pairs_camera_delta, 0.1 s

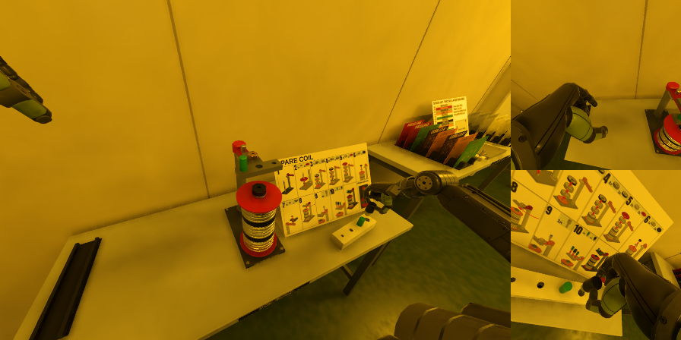R 442 139 646, 0 83 56, -22 -55 81, 13, tips 17 27 107, 18 65 108, 6 45 63, -10 42 57, -22 41 51. L -229 -70 171, 19 59 78, 75 43 -51, 29, tips 15 -16 125, 15 -77 125, 6 -43 74, -10 -41 66, -21 -39 60. Base. Head -23 34. Camera 586, 0 -83 -55

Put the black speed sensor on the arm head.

R: position x=-26 y=-36 z=-24 rotation rx=-0.5 ry=+1.2 rz=+0.9 grip=-13 thumb thumb_x=+0 thumb_y=+5 thumb_z=-2 index index_x=+1 index_y=-7 index_z=-3 middle middle_x=+0 middle_y=+0 middle_z=+0 ring ring_x=-1 ring_y=+1 ring_z=-1 little little_x=+0 little_y=+0 little_z=+0 | L: position x=+0 y=+0 z=+0 grip=+1 thumb thumb_x=+0 thumb_y=+0 thumb_z=+0 index index_x=+0 index_y=+0 index_z=+0 middle middle_x=+0 middle_y=+0 middle_z=+0 ring ring_x=+0 ring_y=+0 ring_z=+0 little little_x=+0 little_y=+0 little_z=-1 | base forward=+0 left=+0 turn_left=+0.0
